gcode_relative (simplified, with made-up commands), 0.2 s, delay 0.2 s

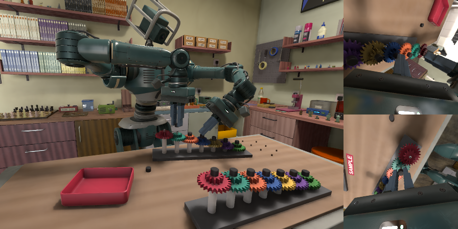R 428 -121 134, 0 1 -100, -96 -27 0, 15. L 473 -36 99, -32 -60 -73, -38 -62 68, 0. Base. Camera 864 -470 278, -78 59 -20, 59 80 2

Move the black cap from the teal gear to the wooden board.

T1 G91 G1 X14.7 Y-35.2 Z-18.8 A0.0 B0.0 C0.0 S0.0
